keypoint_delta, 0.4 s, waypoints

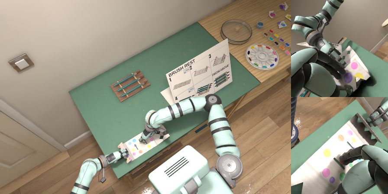R -17 1255 387, 28 94 18, -80 33 -50, 81, tips 13 -11 103, 18 89 104, 3 89 105. L -159 1243 279, 43 87 26, -73 50 -46, 23, tips 13 -22 104, 17 -57 105, 3 -57 106. Base. Camera 1285, -3 89 45, 100 4 0

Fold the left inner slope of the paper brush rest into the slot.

R500505499499499499507499504t500500500i500500500m500506500 L500516500503498502497502498t500500500i500500500m500501500
